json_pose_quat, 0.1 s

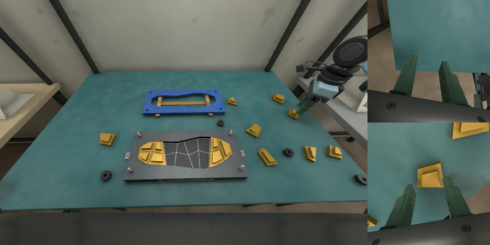R 554 -461 48, -1 -1 -100, 81 -58 0, 40. L 317 456 126, -1 0 -100, -17 -99 0, 32. Base. Head 0 52. Camera 210 0 390, 62 0 -78, 0 -100 0
{"right": {"position": [0.554, -0.461, 0.048], "rotation": [0.001, 0.890, 0.457, -0.008], "gripper": 0.040}, "left": {"position": [0.317, 0.456, 0.126], "rotation": [0.002, -0.996, 0.086, 0.006], "gripper": 0.032}, "base": [0.000, 0.000, 0.000], "head": [0.000, 0.900]}

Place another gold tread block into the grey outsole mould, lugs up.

{"right": {"position": [0.555, -0.460, 0.034], "rotation": [0.001, 0.890, 0.456, -0.008]}}
